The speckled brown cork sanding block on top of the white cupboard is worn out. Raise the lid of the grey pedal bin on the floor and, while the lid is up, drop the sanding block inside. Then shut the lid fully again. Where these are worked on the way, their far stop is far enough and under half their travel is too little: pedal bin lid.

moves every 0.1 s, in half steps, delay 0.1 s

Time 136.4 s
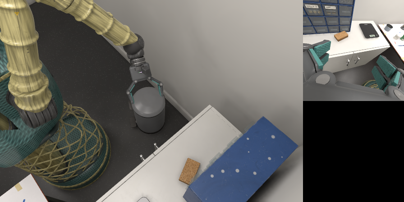C563 R490734374522564426403504475112e408601396

hold
R494518508
R488548521503500500500
R483574534
R479588544503500500500
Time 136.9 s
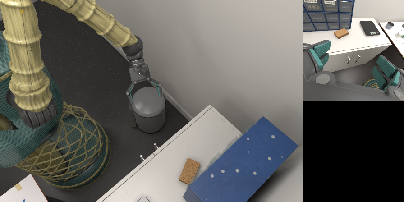C563 R488741377522564427403505475112e411603399

R477594547506500499500e546546574
R475596546e543550574
R473596545507498497500e532554579
R472596546508498496500e524558581
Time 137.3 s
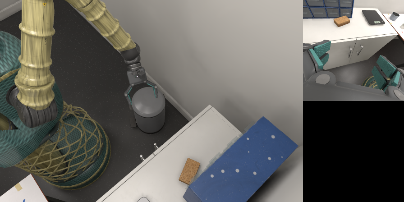C563 R483762387523566428403506475112e420613417

R469594547506498495500e537558565
R471594548506498495500e549556549
R472596546509496494500e553556543
R469594547510496493500e550560540
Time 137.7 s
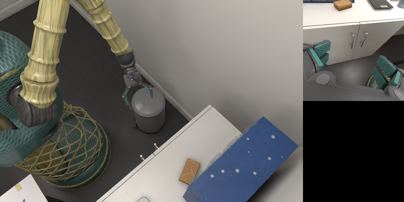C563 R477783397527567431404512474112e427626432

R467592547511494491500e541564546
R467592547511494491500e543568543
R467592547513494492500e555572534
R467594547514494490500e554576531
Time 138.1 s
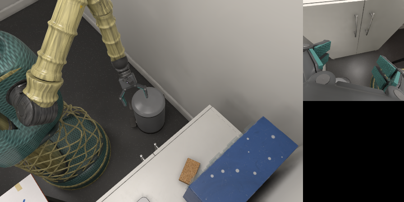C563 R469806409535571438406521471112e440644444

R467594547515492489500e545582537
R467592547516492487500e551588529
R464592548519492487500e548594529
R465592546519490487494e542600530
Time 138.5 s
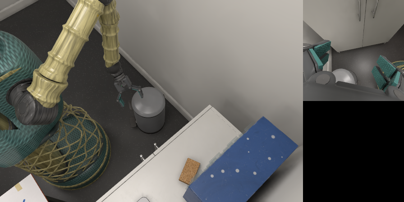C563 R462826419545573449411533470112e451664451

R465590549522488486500e526602536
R463592549525488486492e530610531
R464594548525488486500e525616530
R467594547528488485496e531622519
